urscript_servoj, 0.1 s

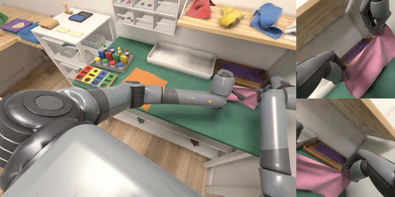R joints 24 18 -12 89 4 -54 23, 721 -240 125, 35 0 -94, 94 -1 35, 0, tips 16 50 120, 24 54 124, 6 56 125, -13 49 121. L joints 49 13 -61 72 -5 -61 75, 691 -66 90, 33 -2 -94, -94 4 -33, 0, tips 15 -40 124, 24 -51 125, 6 -52 125, -13 -47 121. Torso joints 588. Base. Camera 111 37 611, 48 29 -83, 52 -85 0
servoj([0.4220, 0.3141, -0.2032, 1.5553, 0.0639, -0.9354, 0.4027]) # right
rq_move(255) # right
set_thumb([0.016, 0.050, 0.120]) # right
set_index([0.024, 0.054, 0.124]) # right
set_middle([0.006, 0.056, 0.125]) # right
set_ring([-0.013, 0.049, 0.121]) # right
servoj([0.8556, 0.2303, -1.0705, 1.2603, -0.0805, -1.0678, 1.3123]) # left
rq_move(255) # left
set_thumb([0.015, -0.040, 0.124]) # left
set_index([0.024, -0.051, 0.125]) # left
set_middle([0.006, -0.052, 0.125]) # left
set_ring([-0.013, -0.047, 0.121]) # left
set_torso([0.588])
set_base([0.000, 0.000, 0.0000])

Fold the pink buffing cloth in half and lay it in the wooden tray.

servoj([0.4228, 0.3140, -0.2031, 1.5531, 0.0641, -0.9342, 0.4025]) # right
set_thumb([0.022, 0.073, 0.106]) # right
set_index([0.022, 0.035, 0.115]) # right
set_middle([0.006, 0.044, 0.119]) # right
servoj([0.8587, 0.2257, -1.0714, 1.2477, -0.0803, -1.0609, 1.3138]) # left
set_thumb([0.022, -0.078, 0.103]) # left
set_index([0.022, -0.027, 0.113]) # left
set_middle([0.006, -0.040, 0.118]) # left
set_base([0.000, 0.000, -0.0001])
